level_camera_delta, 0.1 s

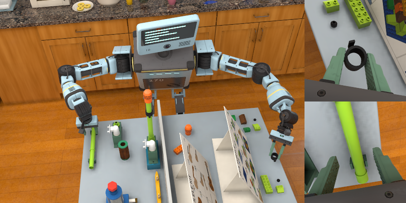R -415 1428 1200, 0 100 10, -100 1 -8, 56. L 557 1447 1022, -36 68 -64, -87 0 49, 32. Base. Camera 1514, -4 71 71, 100 5 0

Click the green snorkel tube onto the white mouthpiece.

R501512508500501501500 L500500500500500500499 B500500500
